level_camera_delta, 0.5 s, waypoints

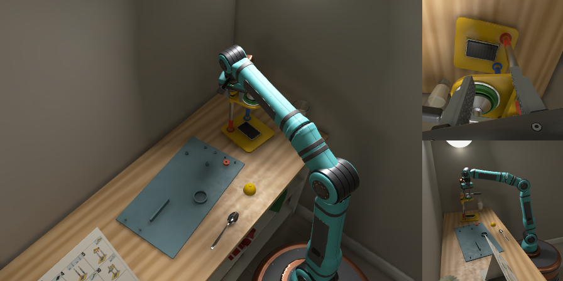R 94 1034 1085, 8 98 15, -92 2 39, 45. Base. Camera 1347, 0 77 64, 100 0 0

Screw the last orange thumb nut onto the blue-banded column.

R486630407488404490500 B500500500
